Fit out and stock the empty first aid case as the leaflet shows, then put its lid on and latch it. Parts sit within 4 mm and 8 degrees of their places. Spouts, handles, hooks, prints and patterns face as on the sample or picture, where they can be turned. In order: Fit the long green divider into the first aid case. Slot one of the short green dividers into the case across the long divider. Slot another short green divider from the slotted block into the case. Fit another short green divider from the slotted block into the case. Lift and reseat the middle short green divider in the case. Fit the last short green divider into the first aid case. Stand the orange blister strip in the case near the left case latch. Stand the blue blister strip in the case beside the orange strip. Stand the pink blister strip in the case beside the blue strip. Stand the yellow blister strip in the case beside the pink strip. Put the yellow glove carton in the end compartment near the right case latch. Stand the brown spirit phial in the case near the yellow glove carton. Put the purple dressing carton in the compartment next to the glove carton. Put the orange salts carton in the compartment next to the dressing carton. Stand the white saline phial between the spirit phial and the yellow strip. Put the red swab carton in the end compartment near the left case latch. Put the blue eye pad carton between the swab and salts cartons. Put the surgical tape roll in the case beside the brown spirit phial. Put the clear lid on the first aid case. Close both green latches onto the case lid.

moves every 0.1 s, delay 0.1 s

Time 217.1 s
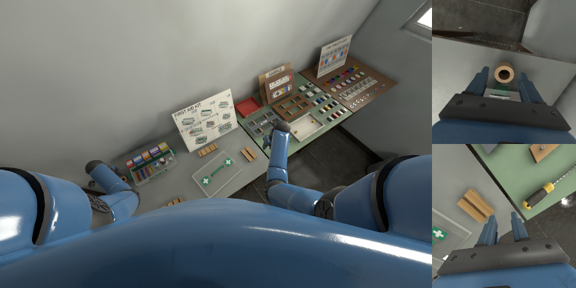C561 R583706354500600502600500506032e562647276 L354728311500600500448500586064e416643268

L500507500
L500503500
hold
hold
L500500500500500500475
hold
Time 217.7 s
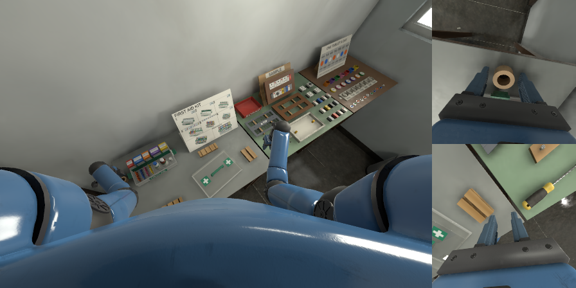C561 R583706354500600502600500506032e562647276 L354732311499600500448500586064e415642269

hold
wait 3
L500500499500500500497
hold
hold
L501493500
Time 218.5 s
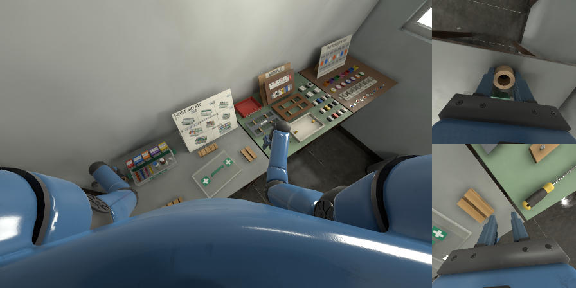C561 R583706354500600502600500506032e562647276 L354732311499600500448500586041e415642269

L501485500
L500474500
L501465500
L505461503
L513464506
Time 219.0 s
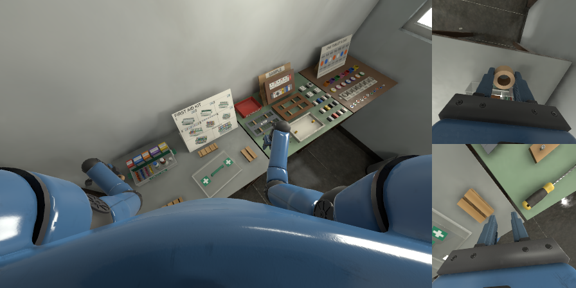C561 R583706354500600502600500506032e562647276 L354719311499600500448500586041e419644267

L525472513
L538482519
L548490524500499500500
L555495528
L558498530
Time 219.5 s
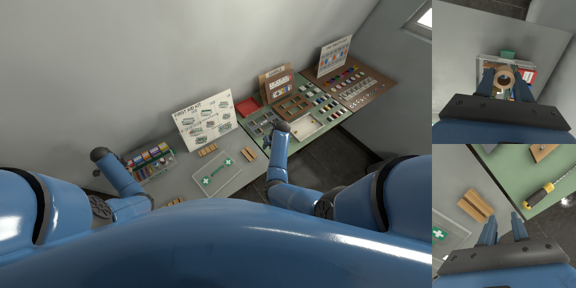C561 R583706354500600502600500506032e562647276 L374707320499600500448500585041e429648264

L557498529500499499500
L557498529
L556498529
L556499529
L553501527
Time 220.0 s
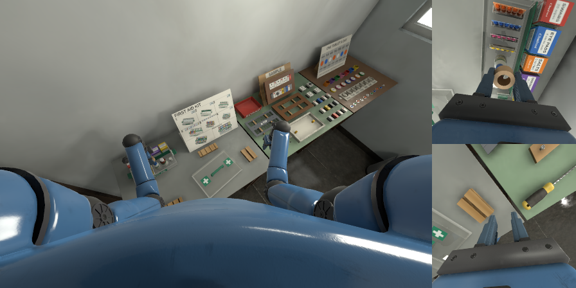C561 R583706354500600502600500506032e562647276 L405706336499600499447500585041e439649264

L542506522
L530511516500499499500
L516512509
L506510503
L501506501501500500500
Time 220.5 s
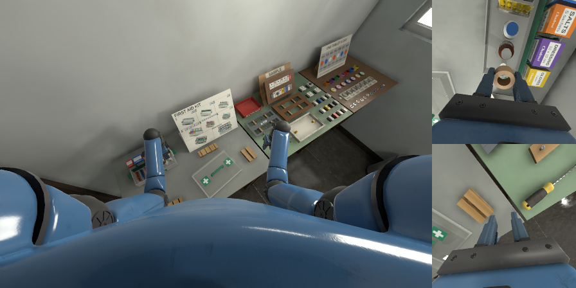C561 R583706354500600502600500506032e561647276 L422711345499600499446500584041e441648268

L500502500
hold
hold
L502503500
L503507501
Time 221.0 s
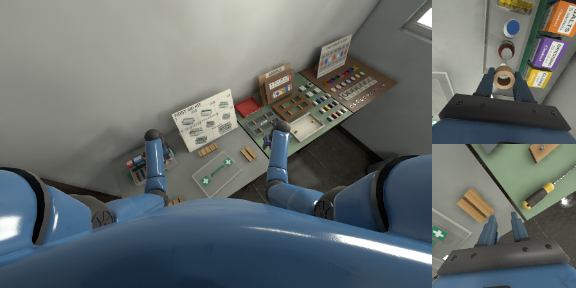C561 R583706354500600502600500506032e561647276 L423712345499600500446500584041e442648268

L502516501
L501523500
L501524499
L500521500
L500517500
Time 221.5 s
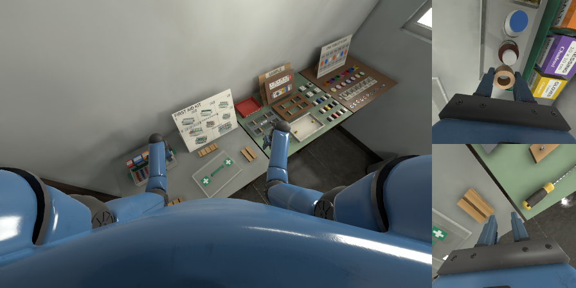C561 R583706354500600502600500506032e562647276 L424723345499600500446500584041e442648269

L500513500
L500512500
L500512500
L500509500
L500506500
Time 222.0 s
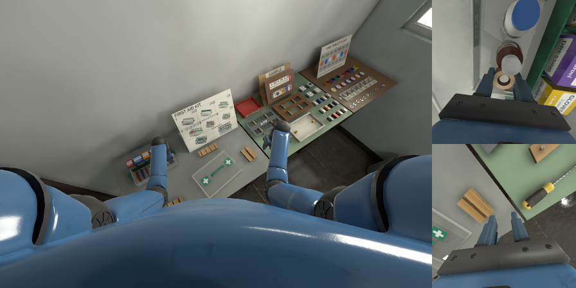C561 R583706354500600502600500506032e562647276 L424730345499600500446500584041e441648271

hold
hold
hold
L500501500500500500511
hold
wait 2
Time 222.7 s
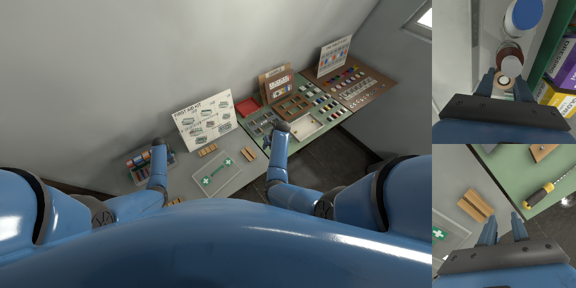C561 R583706354500600502600500506032e561647276 L424731346499600500446500584041e441647272

hold
hold
L500498499
L500493499
L500486500
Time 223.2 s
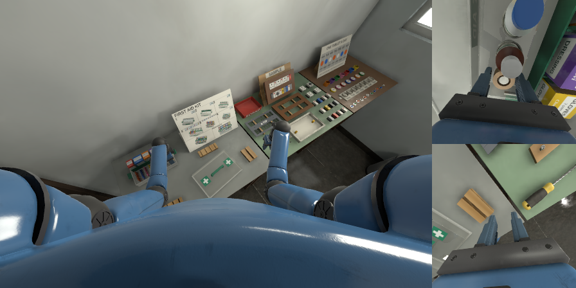C561 R583706354500600502600500506032e562647276 L424731345499600500446500584052e441647271

L500475500
L501466499499500500486
L507462498
L516465495
L531474491500499499500
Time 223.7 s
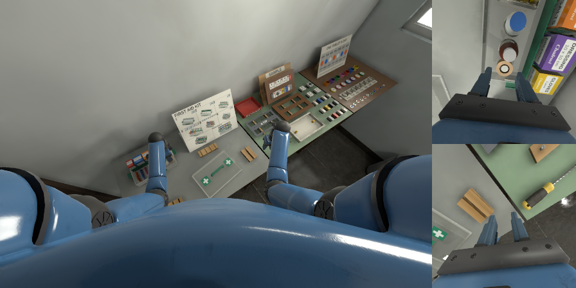C561 R583706354500600502600500506032e562647276 L425716345499600500446500584052e442648268

L545484487500498499500
L554492484500497500500
L560496482500497500500
L562497482500497499500
L562497482500497499500
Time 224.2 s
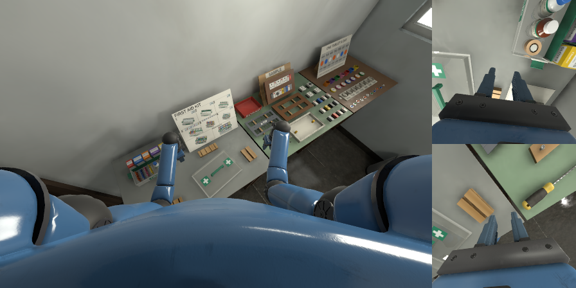C561 R583706354500600502600500506032e561647276 L450708338499600500443499582038e447650258

L562498482500497499500
L562498482500497499500
L562497482499497499500
L561498483499497499500
L553502485500498499500
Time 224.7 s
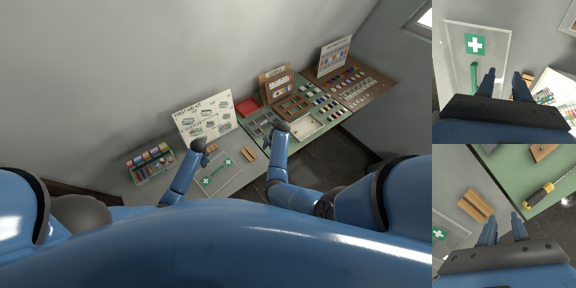C561 R583706354500600502600500506032e562647276 L484706328499600500438499579038e450650255

L541506488500498499500
L526507493
L513506497
L504504499
hold
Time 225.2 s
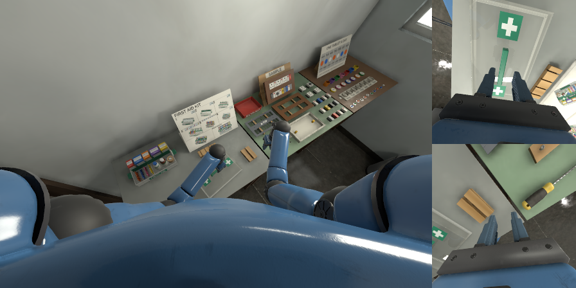C561 R583706354500600502600500506032e561647276 L503709322499600500436499577038e454650259

hold
hold
L502507499
L502516499500499500500
L502522499
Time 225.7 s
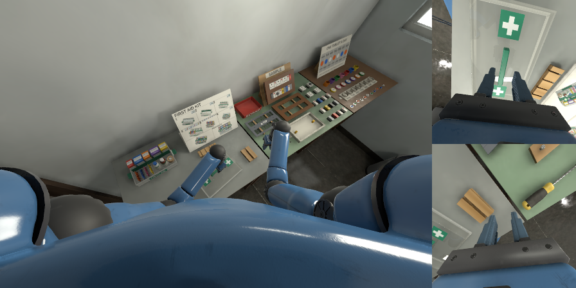C561 R583706354500600502600500506032e561647276 L503711322500600500436500577038e455650259

L501523499
L500518500
L500511500
L500505500
hold
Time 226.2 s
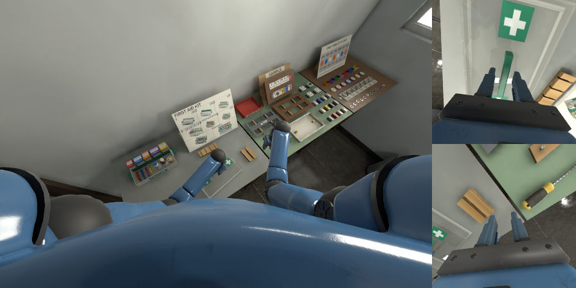C561 R583706354500600502600500506032e562647276 L504721322500600500435500576038e455650259

hold
L500500499500500500462
hold
hold
hold
hold
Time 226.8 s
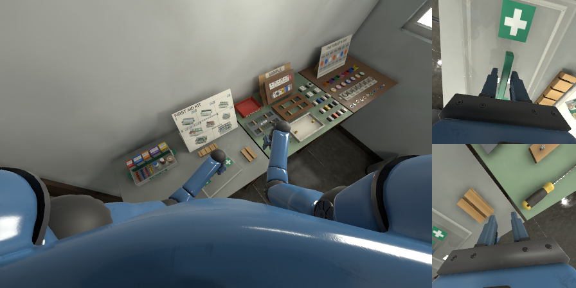C561 R583706354500600502600500506032e561647276 L504721322500600500435500576014e455650259

hold
hold
hold
L500494500
L500487500
L500476501
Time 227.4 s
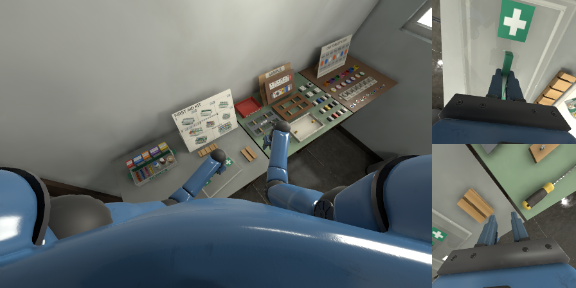C561 R583706354500600502600500506032e561647276 L504720321500600500435500576014e455650259

L499467500
L497462500
L493461500
L481468501
L467478503500501500500
